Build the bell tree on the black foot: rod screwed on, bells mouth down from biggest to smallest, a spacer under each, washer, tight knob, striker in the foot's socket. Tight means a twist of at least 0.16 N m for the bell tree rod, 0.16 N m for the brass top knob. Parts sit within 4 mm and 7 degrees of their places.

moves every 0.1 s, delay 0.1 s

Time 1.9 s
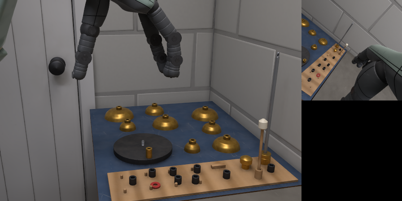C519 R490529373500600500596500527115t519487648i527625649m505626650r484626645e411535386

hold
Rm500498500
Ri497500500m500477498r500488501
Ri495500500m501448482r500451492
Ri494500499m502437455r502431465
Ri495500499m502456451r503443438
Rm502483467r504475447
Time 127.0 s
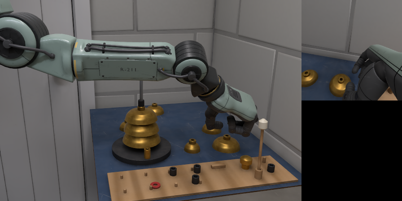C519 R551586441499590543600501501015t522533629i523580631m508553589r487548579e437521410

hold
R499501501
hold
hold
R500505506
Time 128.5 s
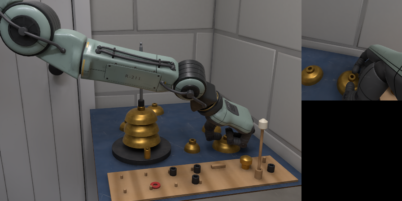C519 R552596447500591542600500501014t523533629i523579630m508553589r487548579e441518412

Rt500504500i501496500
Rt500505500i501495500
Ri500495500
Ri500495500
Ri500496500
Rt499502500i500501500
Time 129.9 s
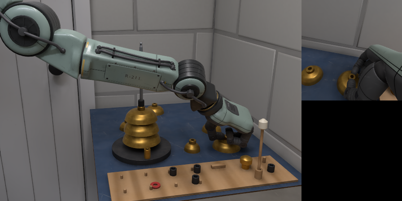C519 R552596447500591542600500501003t523541627i524573630m508553588r487548578e441518412

R499498500m500500496r500500496
R499494501t501518491i501482490m500500496r500500497
R500486501m500500496r500500497
R500480500t503516492i494486492m500500496r500501497
R497472499t504513493i493489493m500500496r500501497
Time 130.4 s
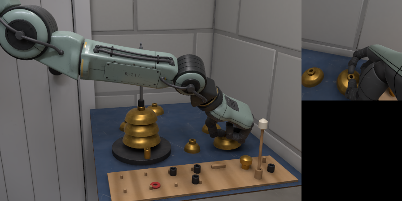C519 R552591447500591542600500501001t520542628i531571631m508553581r487549572e438521412

R492466499t505508496i495491495m500500496r500501497
R487464499t505511495i501489494m500500497r500501497
R483463498500501501500t503514493i502488493m500501497
R480462498t503516492i503485492r500501498
R477460498t503518490i503483490r499502499
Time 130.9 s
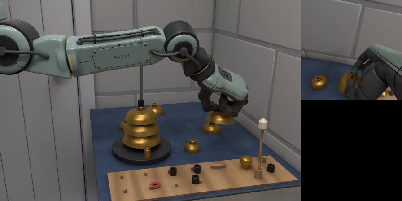C519 R544571446501591542600500499003t523541629i524572631m508554576r487550568e428529412

R475458497501501500500t503519489
R473457496i503482489
R472458496500500501500i504482490
R472459497500500501500
R472459497500501501500
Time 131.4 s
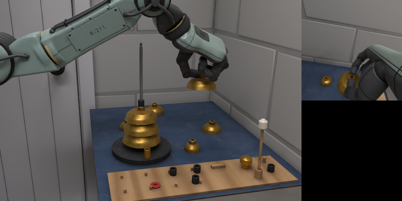C519 R529548444503591542600499497003t523541629i524572631m508554575r486552568e419534411

R471459496
R470459496500500502500
R470460496500501502500
R469462496500501501500
R466466496
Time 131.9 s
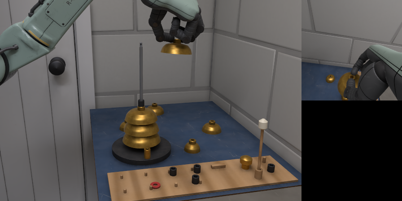C519 R512526441504591542600499493003t524541629i524572631m508554575r486552568e417535411

R464472496500500501500
R467483497
R472494498500500501500
R480504499
R488512500
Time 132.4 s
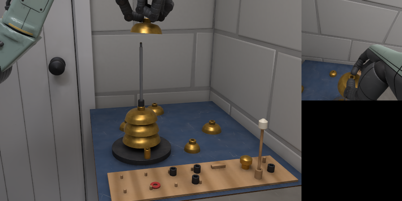C519 R496519440504591542600499492003t524541629i524572631m508554575r486552568e412538410

R494518501500500501500
R498520500
R500515500
R500509500
R500504500
